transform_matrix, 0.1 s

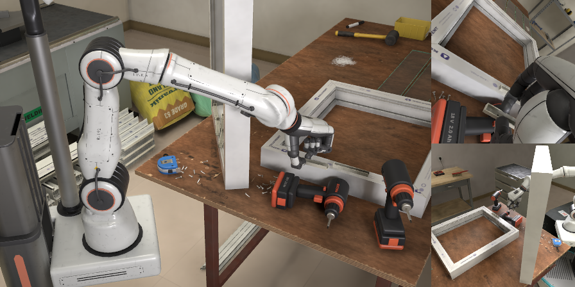R 628 2 145, 15 -4 -99, 82 57 10, 1, tips 24 50 154, 26 80 157, 9 64 89, -14 61 79, -31 60 72. Camera 153 -1142 975, 15 83 -53, 98 -19 -1
matrix: -0.556 0.817 0.151 0.628 0.822 0.567 -0.043 0.002 -0.121 0.101 -0.988 0.145; gripper: 0.001; thumb: 0.024 0.050 0.154; index: 0.026 0.080 0.157; middle: 0.009 0.064 0.089; ring: -0.014 0.061 0.079; little: -0.031 0.060 0.072

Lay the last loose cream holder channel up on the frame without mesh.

matrix: -0.649 0.755 0.092 0.662 0.759 0.651 0.016 0.029 -0.048 0.080 -0.996 0.137; gripper: 0.000; thumb: 0.025 0.056 0.152; index: 0.027 0.074 0.153; ring: -0.014 0.062 0.079
